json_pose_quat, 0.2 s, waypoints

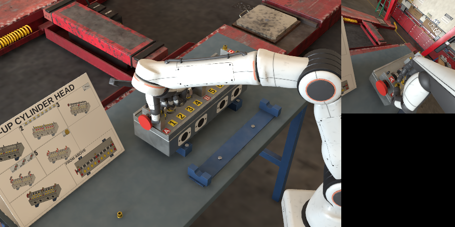R 580 -243 187, -1 0 -100, -22 -98 0, 7, tips 24 45 155, 26 83 157, 9 63 99, -14 59 88, -31 58 79. Base. Camera 478 805 1178, 5 -73 -68, -100 -7 0
{"arm": {"position": [0.580, -0.243, 0.187], "rotation": [0.002, 0.994, -0.111, -0.003], "gripper": 0.007, "thumb": [0.024, 0.045, 0.155], "index": [0.026, 0.083, 0.157], "middle": [0.009, 0.063, 0.099], "ring": [-0.014, 0.059, 0.088], "little": [-0.031, 0.058, 0.079]}, "base": [0.000, 0.000, 0.000]}

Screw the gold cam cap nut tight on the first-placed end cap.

{"arm": {"gripper": 0.003, "thumb": [0.012, 0.049, 0.155], "index": [0.037, 0.080, 0.157], "little": [-0.030, 0.058, 0.079]}}
